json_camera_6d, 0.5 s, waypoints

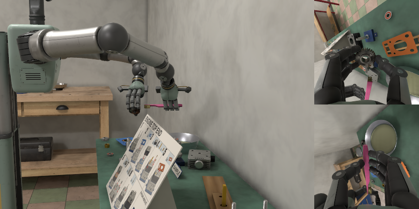R 72 0 1624, 17 57 81, -8 82 -56, 7, tips 0 -13 143, 23 12 146, 0 12 146, -23 11 146. L -104 22 1645, -7 83 -55, 17 56 81, 44, tips 0 29 145, 23 -24 146, 0 -33 147, -23 -25 145. Base. Camera 512, 1 -99 -17
{"right": {"position": [0.072, 0.000, 1.624], "rotation": [0.982, -0.030, -0.185, -0.081, 0.822, -0.563], "gripper": 0.007, "thumb": [0.000, -0.013, 0.143], "index": [0.023, 0.012, 0.146], "middle": [0.000, 0.012, 0.146], "ring": [-0.023, 0.011, 0.146]}, "left": {"position": [-0.104, 0.022, 1.645], "rotation": [-0.983, 0.038, 0.182, 0.172, 0.557, 0.813], "gripper": 0.044, "thumb": [0.000, 0.029, 0.145], "index": [0.023, -0.024, 0.146], "middle": [0.000, -0.033, 0.147], "ring": [-0.023, -0.025, 0.145]}, "base": [0.000, 0.000, 0.000]}

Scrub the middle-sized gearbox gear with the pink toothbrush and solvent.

{"right": {"position": [0.014, 0.003, 1.632], "rotation": [0.982, -0.029, -0.186, -0.083, 0.822, -0.564], "gripper": 0.000, "thumb": [0.000, 0.019, 0.123], "index": [0.023, -0.010, 0.135], "middle": [0.000, -0.010, 0.135], "ring": [-0.023, -0.010, 0.135]}, "left": {"position": [-0.105, 0.021, 1.645], "rotation": [-0.982, 0.039, 0.184, 0.174, 0.556, 0.813], "gripper": 0.029, "thumb": [0.000, 0.012, 0.140], "index": [0.023, -0.021, 0.145], "middle": [0.000, -0.015, 0.143], "ring": [-0.023, -0.019, 0.144]}, "base": [0.000, 0.000, 0.000]}
